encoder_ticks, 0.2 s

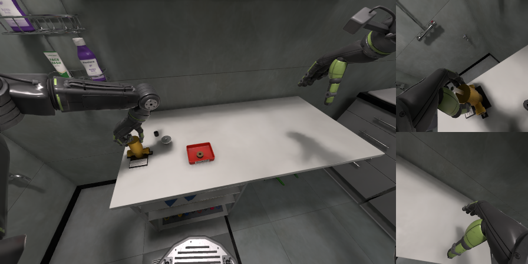R joints 100 66 -59 99 -99 98 -151, 474 -365 306, 0 0 -100, 100 0 0, 96, tips 15 -12 123, 21 106 124, 4 106 125, -13 107 122, -28 104 102. L joints 114 31 -121 95 95 -105 157, 473 254 96, 0 1 -100, 20 -98 -1, 41, tips 15 -19 124, 24 -75 125, 6 -73 125, -10 -40 63, -21 -39 58. Torso joints 305. Camera 105 -3 494, 72 -1 -69, -2 -100 0
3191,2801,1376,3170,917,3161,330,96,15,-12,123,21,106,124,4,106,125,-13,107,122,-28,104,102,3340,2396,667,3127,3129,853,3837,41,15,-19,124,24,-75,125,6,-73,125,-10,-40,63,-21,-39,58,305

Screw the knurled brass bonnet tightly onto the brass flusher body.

3191,2801,1376,3170,917,3161,330,96,15,-12,123,21,106,124,4,106,125,-13,107,122,-28,104,102,3371,2447,657,3246,3003,922,3669,26,17,-38,120,23,-63,123,6,-62,122,-10,-40,62,-20,-39,56,305
